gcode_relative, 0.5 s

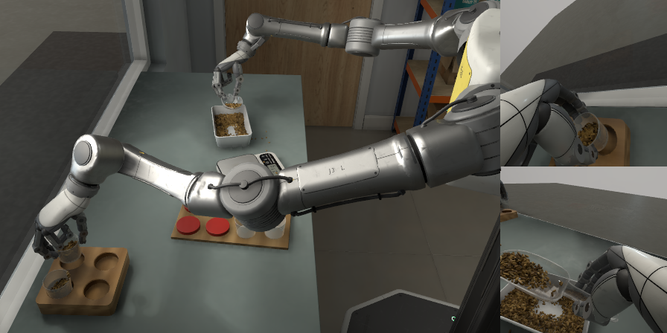R 773 -308 97, -22 43 -88, 88 47 1, 15, tips 16 35 134, 26 66 135, 6 66 135, -11 47 60. L 845 423 94, -1 -1 -100, -54 -84 1, 46, tips 13 -19 134, 26 -81 135, 7 -80 135, -11 -46 60. Base. Camera 210 950 863, 29 -74 -61, -93 -36 0

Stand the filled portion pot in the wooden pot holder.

T1 G91 G1 X-1.2 Y2.3 Z2.6 A1.1 B0.4 C0.0 S0.4
T2 G91 G1 X0.3 Y0.4 Z-0.8 A0.0 B0.0 C0.0 S31.2
